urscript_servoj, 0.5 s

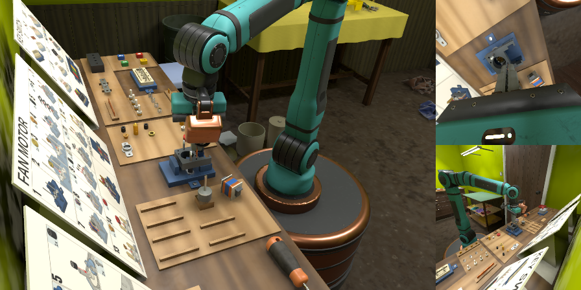R joints -16 -4 107 0 77 -50, 588 147 81, 0 0 -100, -91 42 0, 2. Camera 965 728 565, -49 -66 -57, -82 56 7
servoj([-0.2724, -0.0773, 1.8647, -0.0019, 1.3498, -0.8674])
rq_move(250)

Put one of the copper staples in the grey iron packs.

servoj([-0.2716, -0.0752, 1.8782, -0.0020, 1.3349, -0.8684])
rq_move(255)
